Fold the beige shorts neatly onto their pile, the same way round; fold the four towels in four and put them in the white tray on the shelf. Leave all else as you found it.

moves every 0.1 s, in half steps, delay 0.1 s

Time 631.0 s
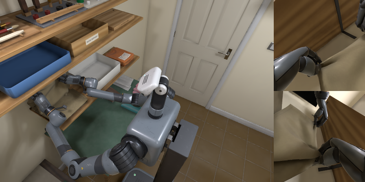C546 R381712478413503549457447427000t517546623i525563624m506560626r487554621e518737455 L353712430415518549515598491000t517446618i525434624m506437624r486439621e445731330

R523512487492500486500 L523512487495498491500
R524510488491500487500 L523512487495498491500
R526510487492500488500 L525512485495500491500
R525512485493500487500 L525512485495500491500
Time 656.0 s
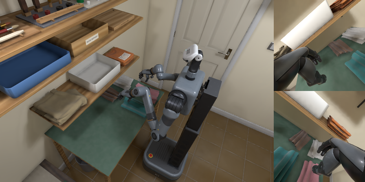C546 R535777555490599506419489558044t517517623i526577625m506577624r485578621e636772567 L494778491489599506585512448045t517484623i526423625m506422624r485422621e560783412

R532578478497494494500 L526566490497512494500
R530576477 L527566488496510496500
R530576477497496497500 L530566488496508496500
R532578476496494496500e544488489 L530564488497508497500
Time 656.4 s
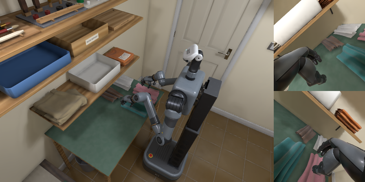C546 R542794550494600504417493555044t517517623i526577625m506577624r485578621e648771563 L501793489494600504580507440045t517484623i526423625m506422624r485422621e569782404

R532578476496496496500e538488491 L532562487497510497500
R529578475497496497500 L532562487497510497500
R529578475497496497500 L533562486499508496500
R531576474499496496500 L533558486499508496500
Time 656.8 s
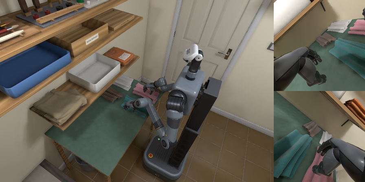C546 R549811545497600502415496553044t517517623i526577625m506577624r485578621e657769561 L508807486497600502576504435045t517484623i526423625m506422624r485422621e576780397

R529576473499496496500 L534558484497508497500
R528572474497494497500 L533552486497508497500
R518546484 L522534491
L507512499499502499500
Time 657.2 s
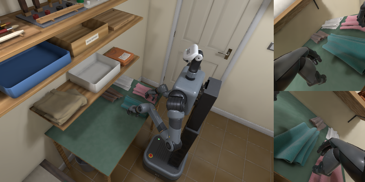C546 R555827539500600501413499550044t517517623i526577625m506577624r485578621e662769556 L515819483499600500572501430045t517484623i526423625m506422624r485422621e582777392

hold
hold
R499508499500490500500
R500518494501478501500e499484528
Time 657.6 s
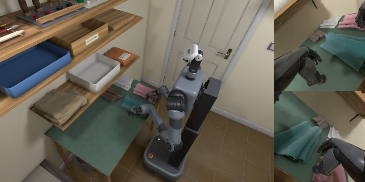C546 R556829538500600500413500549044t517517623i526577625m506577624r485578621e662769556 L516820482500600500571500430045t517484623i526423625m506422624r485422621e583777392

R500522494500472503500
R499524496500472503500 L500500500
R499526496500472503500
R499528493500474503500
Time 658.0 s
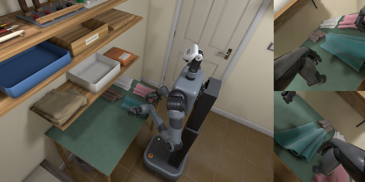C546 R556833537498600501405498532044t517517623i526577625m506577624r485578621e662766562 L516820482500600500571500430045t517484623i526423625m506422624r485422621e583776392

R497532494501484501500
R496530493
R497520494
hold
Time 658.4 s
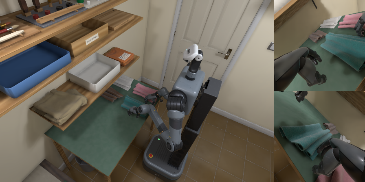C546 R555840536497600501402497520044t517517623i526577625m506577624r485578621e660766563 L516820482500600500571500430045t517484623i526423625m506422624r485422621e583776392

hold
hold
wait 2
R500502500
R500504500
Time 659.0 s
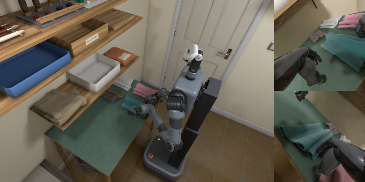C546 R555841536497600501402497521044t517517623i526577625m506577624r485578621e660766562 L516820482500600500571500430045t517484623i526423625m506422624r485422621e583776392

R500506500
R500506500
R500506500
R500506500
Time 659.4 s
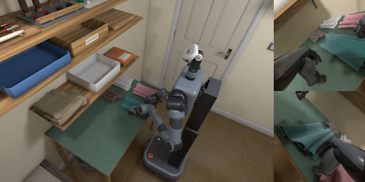C546 R555842536497600501402497520044t517517623i526577624m506577624r485578621e660767562 L516820482500600500571500430045t517484623i526423625m506422624r485422621e583776392

R500506500
hold
hold
Rt500505500i500496500m500496500r500495500
hold
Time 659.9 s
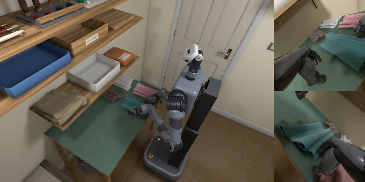C546 R555842536497600501402497521044t517516623i526577624m506577624r485578621e660767562 L516820482500600500571500430045t517484623i526423625m506422624r485422621e583776392

Ri500495500m500496500r500495500
Rt500505500m500496500r500494500
Rt500505500i500495500m500496501r501494500
Rt500502500m500496501r501494500
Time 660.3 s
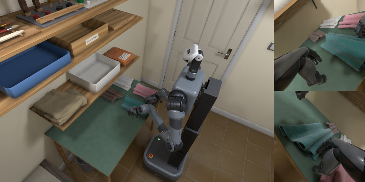C546 R555842536497600501402497521040t516517624i526575625m506572624r485571621e660767562 L516820482500600500571500430045t517484623i526423625m506422624r485422621e583776392

R501504501t500501500i500495500m500496500r501494500
Ri499494500m500494500r501494500
Rm500494500r501494500
Ri499493500m500495500r501494500
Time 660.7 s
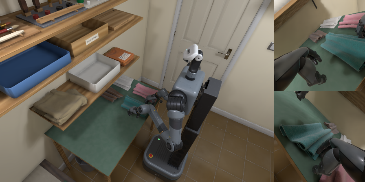C546 R555842536497600501402497521036t516516624i526572625m506566625r486563621e660767562 L516820482500600500571500430045t517484623i526423625m506422624r485422621e583776392

Ri499492500m500494500r501494500
Ri500497499m500494500r501494500
Rm500495500r501494499
R504506502499500499500m500494500r501494499
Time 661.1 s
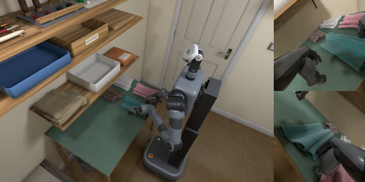C546 R555842536496600501402496520031t516517624i526571626m506559625r487556621e660767562 L516820482500600500571500430045t517484623i526423625m506422624r485422621e583776392

Rm500494500r501494500
Ri500498500m500494500
Rm500494500r500496500
Rm500494500
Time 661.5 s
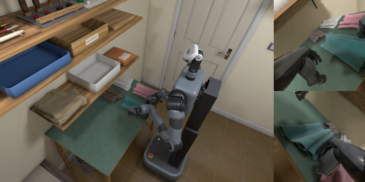C546 R555842536496600500402496520027t517518624i526571625m506552625r487549621e660767562 L516820482500600500571500430045t517484623i526423625m506422624r485422621e583776392

Rt501512499i499494499m500498499r499506500
Rt502524495i499487497m500495497r499506500
Rt503536489i498480494m500493495r500505500
Rt503532488i498478493m500491495r500499500
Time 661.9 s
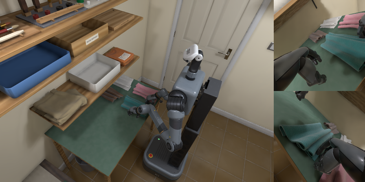C546 R555842536496600500402496520007t518533622i525567624m506547623r487553621e660767562 L516820482500600500571500430045t517484623i526423625m506422624r485422621e583776392

Ri499484495m500492497r500497500
Rt498487506i500505503m500503502r500495500
Rt498489507i500503503m500503503r500495500
Rt498491505i500502502m500504502r500497500
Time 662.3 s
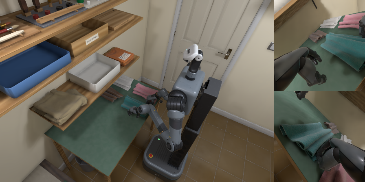C546 R555842536497600500402497520000t519544619i524557623m506544623r487550621e660767562 L516820482500600500571500430045t517484623i526423625m506422624r485422621e583776392

Rt498498503i500500502
R500504500t499503501i500499501
Ri500498501
R500506500t499505500i500497500
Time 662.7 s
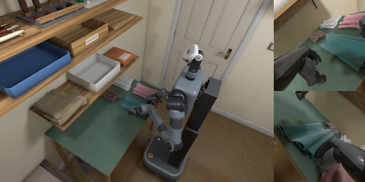C546 R555842536496600500402496520000t517539624i524555624m506548625r487548621e660766562 L516820482500600500571500430045t517484623i526423625m506422624r485422621e583776392

Rt499506500i500496500
Rt499506500i500495500
R503506500
Ri499494499
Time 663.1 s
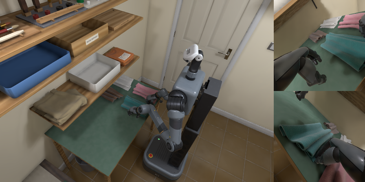C546 R555842536496600500402496520000t517542625i524553625m506549625r487548621e660767562 L516820482500600500571500430045t517484623i526423625m506422624r485422621e583776392

R503504500t501517494i499491496m500494497
Rt503529487i499485493m500491495
R501506499t505537481i498480490m500488494
hold
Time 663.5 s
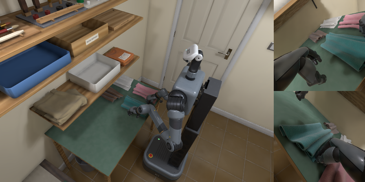C546 R555842536496600500402496520000t516546624i524553625m506549625r487548621e660766562 L516820482500600500571500430045t517484623i526423625m506422624r485422621e583776392

hold
Rm500488493
Rt506533483
hold
hold
hold
hold
R503504500
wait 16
R500500500500500500500
hold
hold
hold
R500502500t506531485i498480491m500490494r500501500 L507502510500512500500t500502500i500498500m500498500r500498500
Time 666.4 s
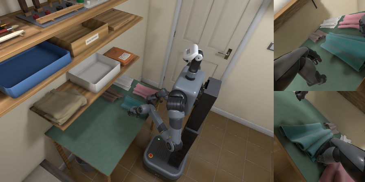C546 R555842536496600500402496520000t516547623i524553625m506549626r487548621e660766562 L516820482500600500571500430045t517484623i526423625m506422624r485422621e583776392

R501504499500500497500t503511495i500495497m500503498r499512502 L511506520500526500500
R503502500500502497500t501481501i502519501m500525502r497528502 L512508524501530501500i500498500r500498500
Rt499463501i503528500m500534500r497532501 L512510524503530500500
R500498500t500464501i503532500m500529500r498521499 L512510524501530499500
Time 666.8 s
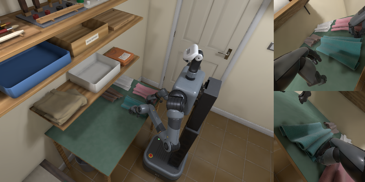C546 R556842536497600500402497521002t517542624i525559625m506562626r486565623e660767562 L518821486499600500558500419049t517486623i527421625m506421624r484420621e578776390

R499494501500502500500t500474499i503528498 L512512522500530500500
R497494503i502518496m500506498r499507498 L511514523500530500500
R499492501i500505498m500502499 L512514522500530500500
R500490503501502499500i500497501 L511516520501530499500
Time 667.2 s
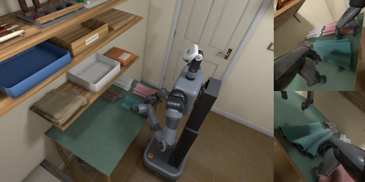C546 R555841536497600500403497522061t516510624i528591623m506584625r484582621e660766562 L520824492500600500538500408049t517486623i527420625m506420624r484420621e569775389

R501490501i499494502 L512518522503530500500
R501490501 L511518520501530501500
R501490504500502500500 L511518517500530500500
R501488504i500499500 L509518516501530499500
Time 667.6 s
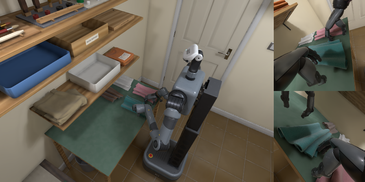C546 R556839536498600501403498523060t516508623i527586625m506585624r484585621e661766562 L523828496499600501516501401049t517486623i527420625m506420624r484420621e559773389

R500486503499502499500 L509520516501530499500
R501486501500502497500 L508520517501530499500
R503486506501504499500 L509522516500530500500
R505482509500506500500 L509524516503530500500
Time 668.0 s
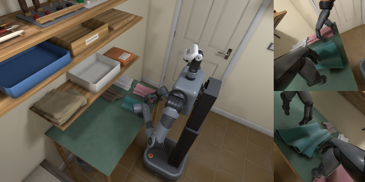C546 R556836537499600501403499525060t516508623i527585625m506585624r484585621e661765563 L525832500500600502494502400049t517486623i527420625m506420624r484420621e550771391

R508478514499510499500 L509526516503530500500
R511474517499510499500 L508530512501530499500
R512474519500510497500 L508530512501528499500
R507484513 L504518507501516499500
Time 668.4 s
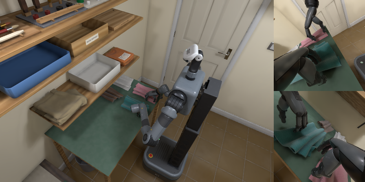C546 R558831540500600500405500531060t516508623i527585625m506585624r484585621e663763564 L527839503501600503471503404049t517486623i527420625m506420624r484420621e541770396

L500506503
hold
L500500500500500500500
hold
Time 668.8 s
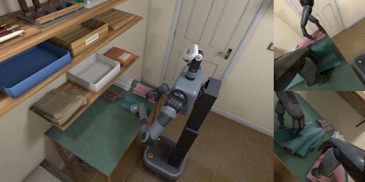C546 R558830542501600500406500533060t516508623i527585625m506585624r484585621e664762564 L527840503501600503467504406049t517486623i527420625m506420624r484420621e539769398

R500500500
hold
L503500500
hold
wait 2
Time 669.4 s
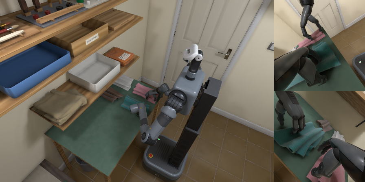C546 R558830542501600500406500533060t516508623i527585625m506585624r484585621e664762564 L527840503501600503467503406049t517486623i527420625m506420624r484420621e539770398

L500502500
L500504500
L500506500
L500506500
L500506500
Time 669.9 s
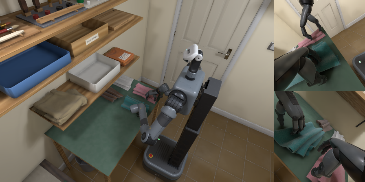C546 R558830542501600500406500533060t516508623i527585625m506585624r484585621e664762564 L527841503501600503467503406049t517486623i527420625m506420624r484420621e539770398

L500506500
L500506500
L500506500t500501501m500499501
hold
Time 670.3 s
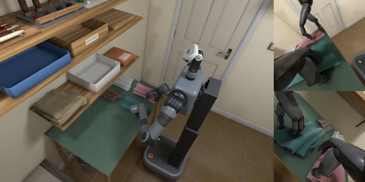C546 R558830542501600500406500533060t516508623i527585625m506585624r484585621e664762564 L527842504501600503467504406049t517486623i527420625m506421624r484420621e539770398

Lm500498501
hold
Li500499500m500497501
hold
Lt500495500i500505501m500504501r500505500
Li500505500
Lt500495500m500505500
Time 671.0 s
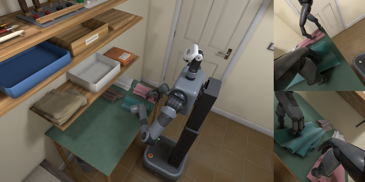C546 R558830542501600500406500533060t516508623i527585625m506585624r484585621e664762564 L527842504501600504467504406047t517485624i526422625m506422625r485422621e539770398

Lt500495500i499506500m500505500r500505500
Lt500495500m500505500r500505500
Li500505500m500505500r500505500
Lt500495500i499507500m500501500r500505500
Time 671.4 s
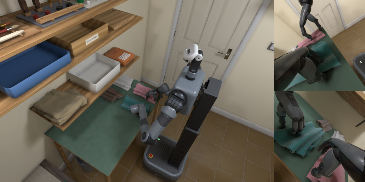C546 R558830542501600500406500533060t516508623i527585625m506585624r484585621e664762564 L527842504501600504467504406037t517479624i526427625m506425625r485428621e539770398

Lt500495500i499507500r500505500
Lt500495500i499507500r500505500
Lt500495500i499509499r500505500
Lt500495500i500505499r500505500
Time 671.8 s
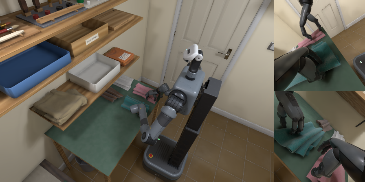C546 R558830542501600500406500533060t516508623i527585625m506585624r484585621e664762564 L527842504501600504467504406030t517474624i526431626m506425625r486433621e539770398

Lt500495500r500505500
Lt500495500r500505500
L499508496t500494500r500505500
Lt500494499r501506500
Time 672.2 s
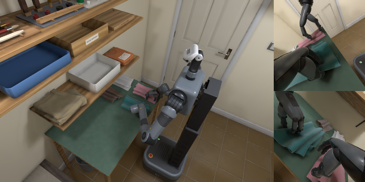C546 R558830542501600500406500533060t516508623i527585625m506585624r484585621e664762564 L527842504501600504467504406025t516470624i525432626m506425625r486438621e539770398

Lt501493499r501506500
L497506494t501493499r501506500
Lr501507499
Lt501495500r501507499
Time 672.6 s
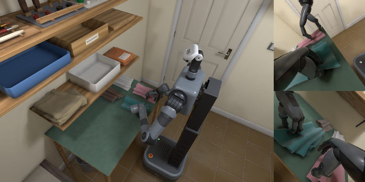C546 R558830542501600500406500533060t516508623i527585625m506585624r484585621e664762564 L527842504501600504467504406019t516464624i525432626m506425625r487444622e539770398

Lt500496500r501507499
Lt500496500m500499500r501507499
L497508494t500495500
Lt501495500r500503499
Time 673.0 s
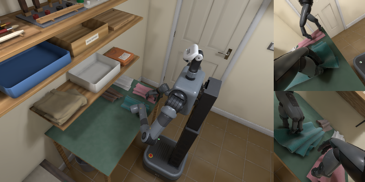C546 R558830542501600500406500533060t516508623i527585625m506585624r484585621e664762564 L527842504501600504467504406015t516460624i525432626m506426624r487449622e539770398

Lt501494499
Lt502487495i499510497m500504499r499488499
Lt504476489i499518495m500508499
L499506496t505468482i498523492m500511497r499490499
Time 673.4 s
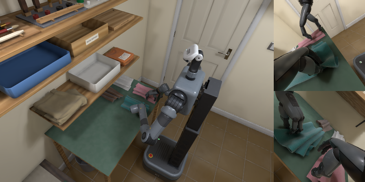C546 R558830542501600500406500533060t516508623i527585625m506585624r484585621e664762564 L527842504501600504467504406009t516455623i525432625m506427624r487445621e539770398

L499506496t505472484m500509498
Lt505476486
Lr500502499
hold
L499508496
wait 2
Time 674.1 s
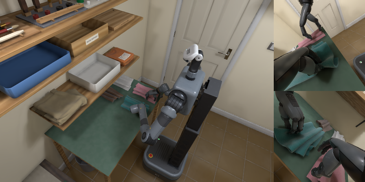C546 R558829542501600500406500533060t516508623i527585625m506585624r484585621e664762564 L527842504501600504467504406000t516449621i525434625m506430623r486440620e539770399

hold
hold
L497506494
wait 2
L491484487
L483470473496502501500
L476472465
L473484462
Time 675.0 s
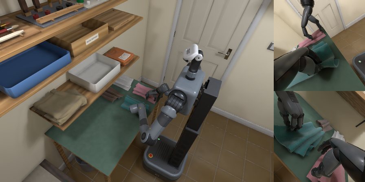C546 R558830542501600500406500533060t516508623i527585625m506585624r484585621e664762564 L526839501501600503467503406000t516449621i525434625m506431623r486440620e538768396

L472492461
L470494459
L467496456
L468498454
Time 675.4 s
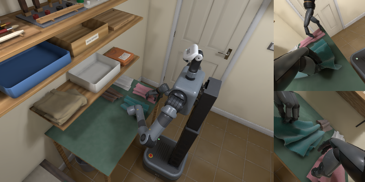C546 R558830542501600500406500533060t516508623i527585625m506585624r484585621e664762564 L519836493501600503466503406000t516449621i525434625m506431623r486440620e536763390

L466498455
L466500455
L466500455
L469500455
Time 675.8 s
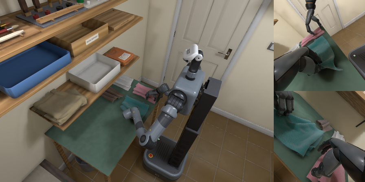C546 R558830542501600500406500533060t516508623i527585625m506585624r484585621e664762564 L512836483501600503466503406000t516449621i525434625m506431623r486440620e535757384

L469500455
L472502455
L470504454
L470504454
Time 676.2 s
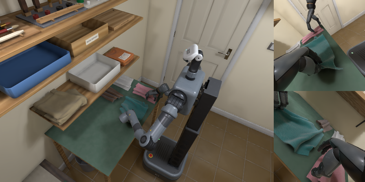C546 R558830542501600500406500533060t516508623i527585625m506585624r484585621e664762564 L506836473500600503466503406000t516449621i525434625m506431623r486440620e534752380

L470504457
L473504457
L484502474
hold
